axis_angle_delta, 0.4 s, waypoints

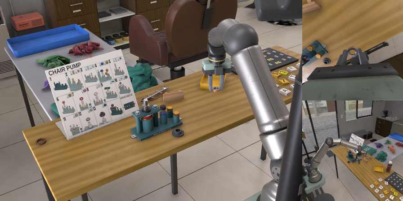R 592 -187 137, 0 0 -100, -44 -90 0, 34. Base. Camera -428 675 861, 76 -41 -51, -50 -86 -6

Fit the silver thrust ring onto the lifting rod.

position: 2.8 14.4 3.8; rotation: 0.02 0.00 1.00 12.6; gripper: 2.5
base: 0.0 0.0 0.0
